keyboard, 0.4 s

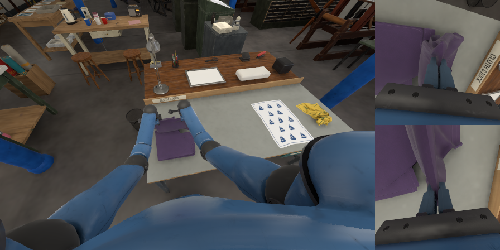R -34 759 590, -6 95 31, -19 -32 93, 10. L -228 758 550, -6 95 32, -20 -32 93, 7. Base. Head -11 55. Camera 1755, 0 82 57, 100 0 0

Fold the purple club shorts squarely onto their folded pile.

R> d5 f2 s25 i1 x5 L> d5 f3 s25 i1 x2
